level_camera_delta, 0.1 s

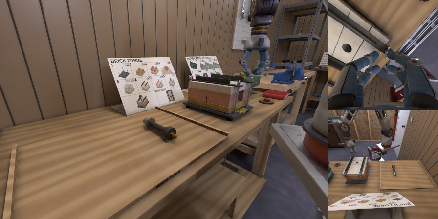R 394 73 704, -1 100 0, 98 1 -19, 17, tips 19 -17 146, 18 16 146, -18 18 146, -18 -16 146. Base. Camera 1096, 0 34 94, 100 1 0

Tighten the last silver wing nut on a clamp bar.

R488500489500451500501t500500500i500500500m500500500r500499500 B500500500
